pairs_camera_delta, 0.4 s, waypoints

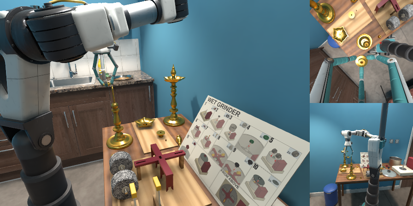R -242 -100 841, 5 93 36, -77 27 -58, 35, tips 0 -23 199, 22 12 199, -20 12 199. Base. Camera 509, -5 -94 -35

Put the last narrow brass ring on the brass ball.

position x=+34 y=-4 z=-42 rotation rx=-0.3 ry=+0.6 rz=-0.1 grip=-14 thumb thumb_x=+0 thumb_y=+15 thumb_z=-4 index index_x=-21 index_y=-14 index_z=-8 middle middle_x=+20 middle_y=-12 middle_z=-7 | base forward=+0 left=+0 turn_left=+0.0
